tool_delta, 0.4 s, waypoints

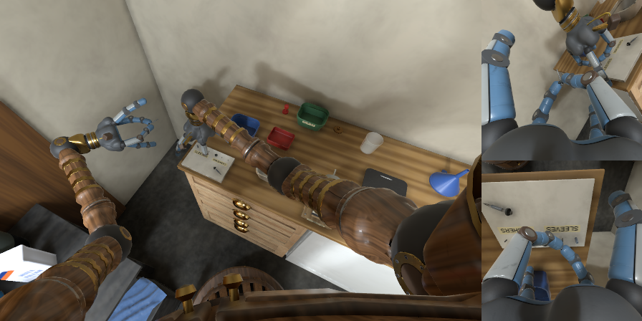R -165 874 600, 0 100 0, -29 0 96, 1, tips 0 -10 162, 115 0 177, 0 11 162, -121 0 176. L -359 715 595, 85 16 50, 51 -1 -86, 6, tips 0 13 178, 116 0 177, 1 -13 179, -116 0 177. Base. Head -13 58. Camera 910, 0 85 52, 100 0 0

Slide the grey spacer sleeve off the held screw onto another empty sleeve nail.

R502500501500500500499t500503498m500494496r500500500 L500500500500500500494t500488493i500500500m499518489r500500500 B500500500 E500500
